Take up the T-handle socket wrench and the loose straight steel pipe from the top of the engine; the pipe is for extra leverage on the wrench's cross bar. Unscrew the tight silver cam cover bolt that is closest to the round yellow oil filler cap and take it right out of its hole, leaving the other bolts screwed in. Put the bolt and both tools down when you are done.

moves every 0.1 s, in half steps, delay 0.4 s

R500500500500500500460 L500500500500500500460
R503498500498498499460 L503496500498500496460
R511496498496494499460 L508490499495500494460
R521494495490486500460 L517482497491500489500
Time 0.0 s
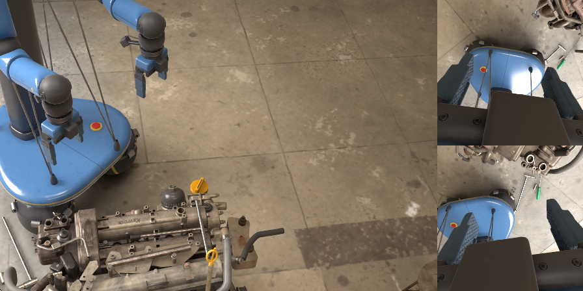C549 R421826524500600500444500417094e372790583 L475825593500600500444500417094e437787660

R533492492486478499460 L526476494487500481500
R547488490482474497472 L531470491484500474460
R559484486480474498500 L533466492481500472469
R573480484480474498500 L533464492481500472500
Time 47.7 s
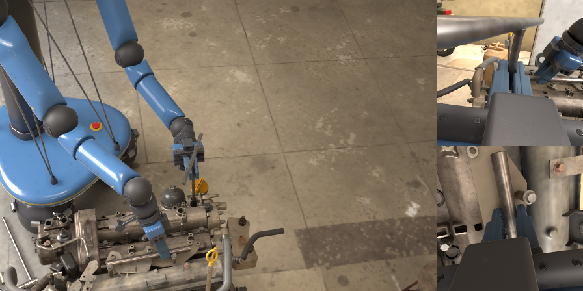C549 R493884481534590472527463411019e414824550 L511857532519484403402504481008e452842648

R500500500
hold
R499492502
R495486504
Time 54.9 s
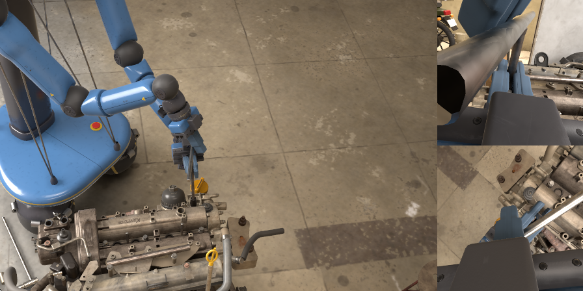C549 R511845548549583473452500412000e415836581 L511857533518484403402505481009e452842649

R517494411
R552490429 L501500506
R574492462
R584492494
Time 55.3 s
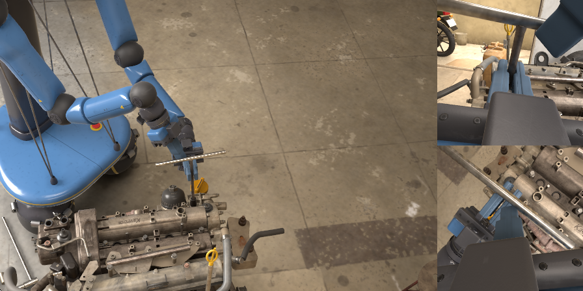C549 R501846534549583474452501412000e409839576 L511857532518484403402506481009e453842648

R574496527
R556498548
R535500557 L497498500500500500500
R517502555
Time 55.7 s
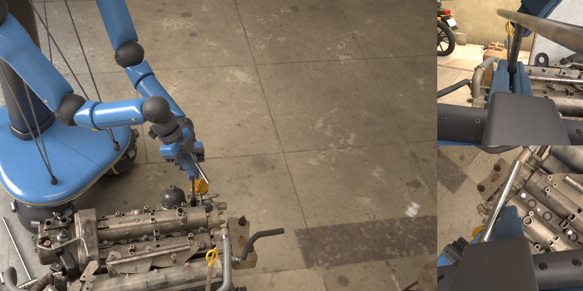C549 R516845525549583473452500413000e421829570 L511857532518483403402505481009e453842648

R503502544
R497500535
R494500523
R494500515
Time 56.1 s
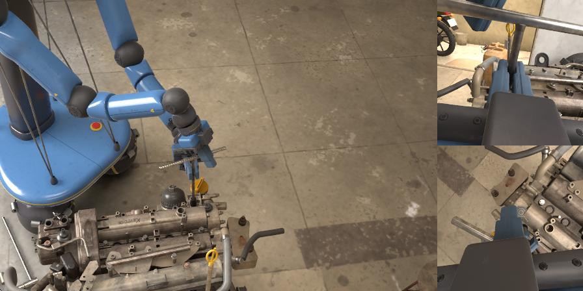C549 R524845536549583473451500413000e425826575 L511857532518484403402505481009e452842648

hold
hold
R500500500
hold
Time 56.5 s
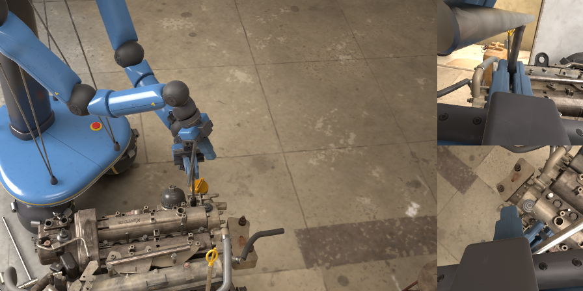C549 R523845542549583473451500413000e424828578 L511857532518484403402505481009e452842648

R499500502
R492500511
R484500523
R474500526
R467502525
R456502520
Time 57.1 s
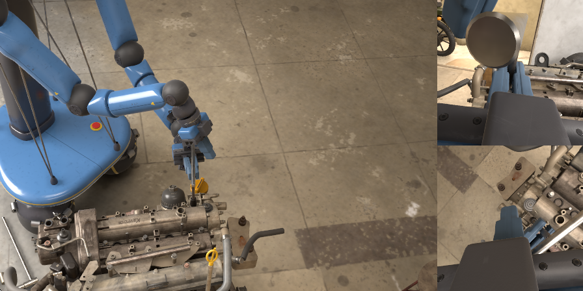C549 R523845542549583473451500413000e424829578 L511857532518484403402505481009e452842648

R446504510
R435504490
R433502469
R447500444
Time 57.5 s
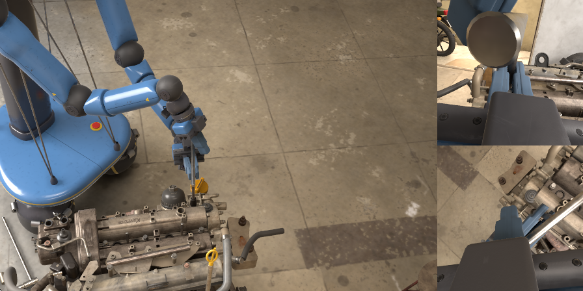C549 R517845548549583473452500413000e418834581 L511857532518483403402505481009e452842648

R467498422
R500496411
R534492416
R567492445
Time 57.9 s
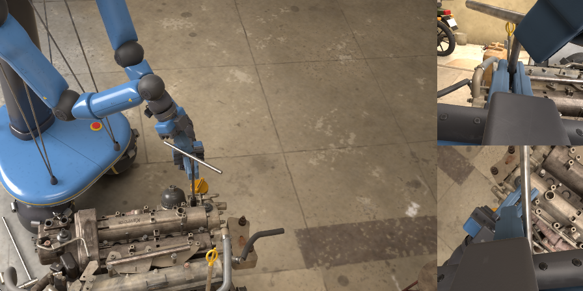C549 R503846544549583473452500412000e409840579 L511857532518484403402505481009e452842648

R585492478
R584494517
R572496550 L500500500
R545498577
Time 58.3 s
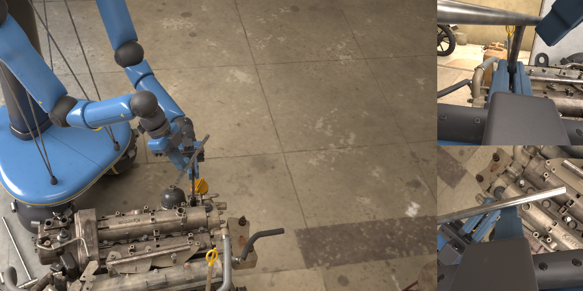C549 R506845526549583473452500413000e416833571 L511857532518483403402505481009e452842648

R515502595
R473504584
R441504564
R422504530
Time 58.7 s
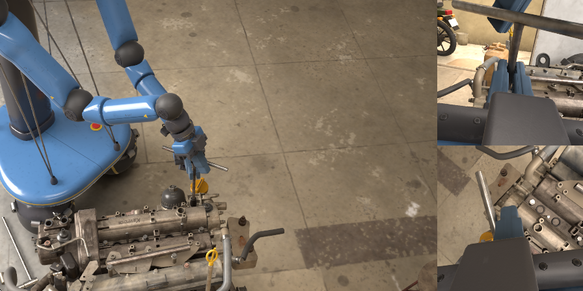C549 R522844531548583473451500413000e425827574 L512857533519483403402504480010e452842649

R413504494
R424502458
R447498430
R483496414 L500500500
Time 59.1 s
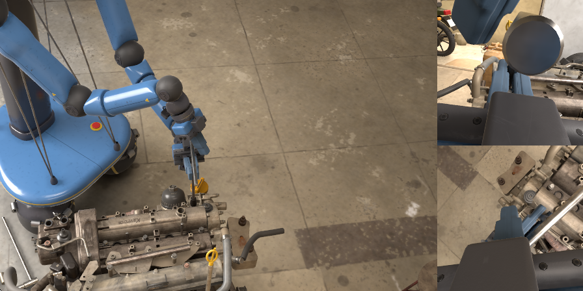C549 R514845548549583473451500413000e416836581 L511857532518483403402505481009e452842648

R516494410
R552492431
R575492461
R586492498
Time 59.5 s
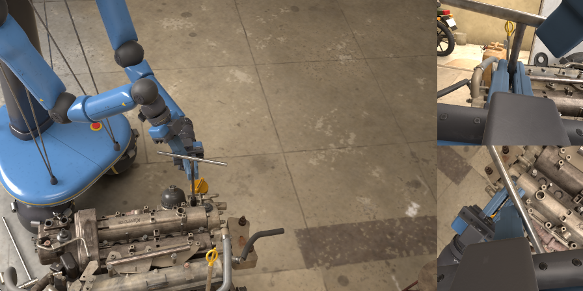C549 R501845537549583473452500412000e410839576 L511857532518484403402505481010e452842648

R581494534
R558498567
R529506590
R488508588
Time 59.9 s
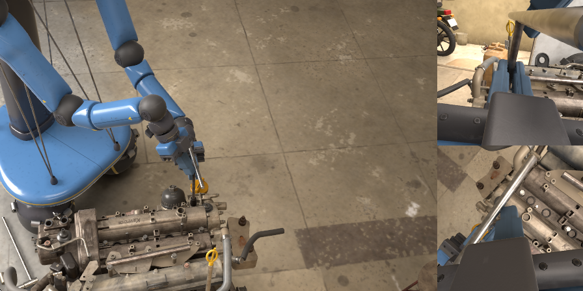C549 R513844525549583473451500413000e421829570 L511857532518483403402504481009e452842648

R456504574
R429504547
R415504512
R418502473
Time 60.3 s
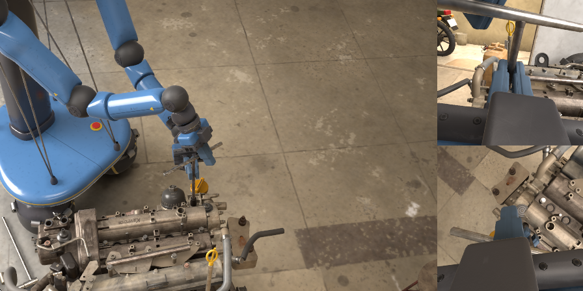C549 R523844540549583473452500413000e423829578 L511857532518484403402505481009e452842648

R433500442
R466498421
R500496411
R537492421
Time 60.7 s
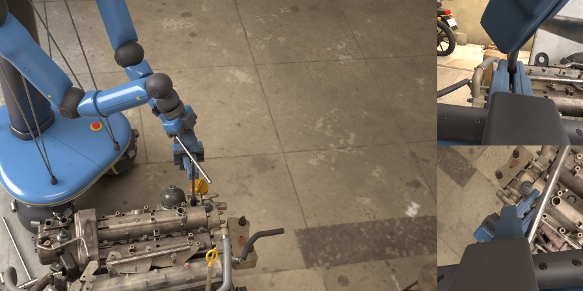C549 R507845547549583473451500413000e412839581 L511857532518484403402505481009e452842648

R567492445
R583492481
R585492515
R569496552
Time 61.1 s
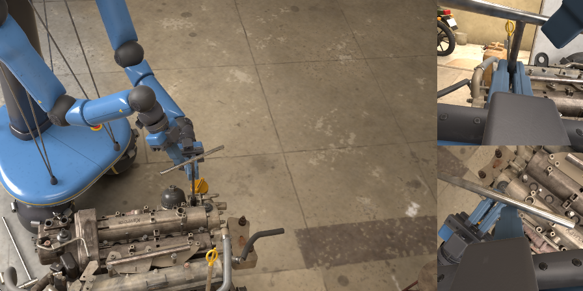C549 R503845530549583473452500413000e413836572 L511857532518484403402505481009e452842648

R545502582
R506508591
R472510586
R439506560
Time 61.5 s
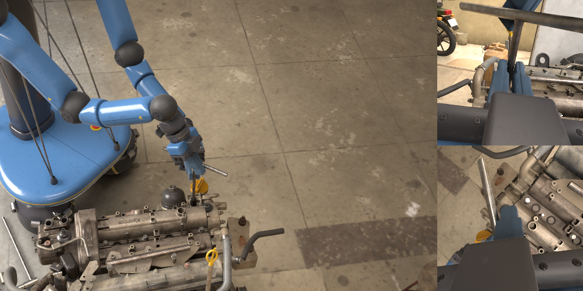C549 R520843527549583473451500413000e425826572 L512857533519483403402504480010e452842649

R418504532
R414504492
R423502457
R450500429
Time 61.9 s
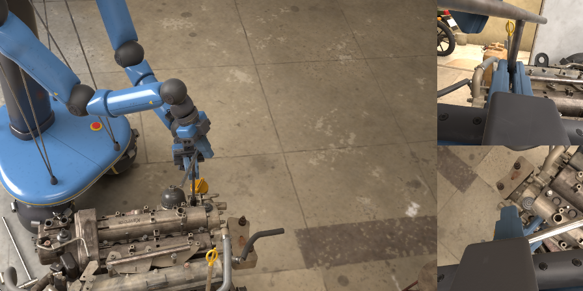C549 R519844546549583473452500413000e420833580 L511857532518484403402505481009e452842648

R482498416
R513494421
R537492438
R548494461
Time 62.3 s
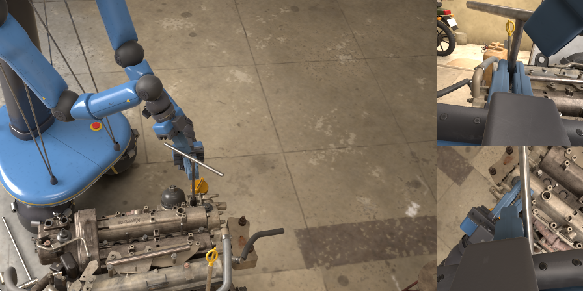C549 R502845542549583473452500413000e409840578 L511857532518484403402505481009e452842648

R549494476
R543496492
R533498502
R522498504
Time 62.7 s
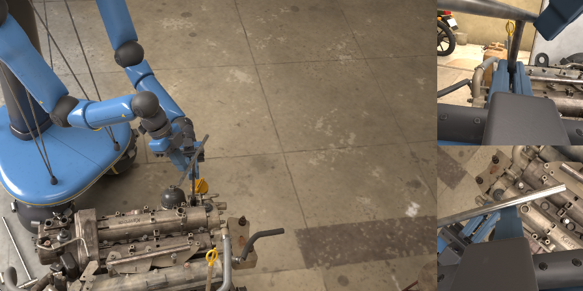C549 R506844526549583473452500413000e416833570 L511857532518483403402504481009e452842648

R514498505
R508498503
hold
hold
